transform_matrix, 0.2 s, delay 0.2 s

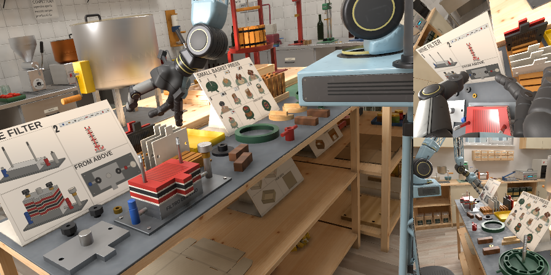R 623 264 251, 79 16 -60, -17 -87 -46, 58, tips 0 -42 175, 30 125 157, 0 39 178, -30 123 159. Base. Camera -110 1036 472, 54 -79 -30, -84 -52 -13
matrix: 0.593 -0.171 0.787 0.623 -0.463 -0.872 0.159 0.264 0.659 -0.459 -0.596 0.251; gripper: 0.058; thumb: 0.000 -0.042 0.175; index: 0.030 0.125 0.157; middle: 0.000 0.039 0.178; ring: -0.030 0.123 0.159
base: 0.000 0.000 0.000

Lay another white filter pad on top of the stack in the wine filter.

matrix: 0.784 -0.191 0.591 0.644 -0.406 -0.877 0.255 0.218 0.470 -0.440 -0.765 0.247; thumb: 0.000 -0.041 0.175; middle: 0.000 0.040 0.178; ring: -0.030 0.125 0.157
